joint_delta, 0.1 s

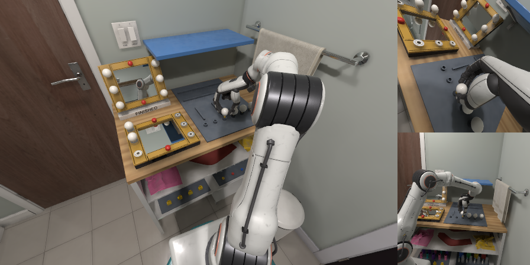R joints 36 21 86 16 80 -113, 609 -229 72, 0 0 -100, 76 65 0, 31, tips 22 40 176, 34 92 178, 9 93 178, -14 58 86, -30 57 77. Torso joints 335. Base. Head -20 45. Camera 18 128 584, 67 -24 -71, -34 -94 0

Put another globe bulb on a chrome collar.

R497498487487525491485t499507499i499497500m500495498r499501496l500501497 B500500500 E500500
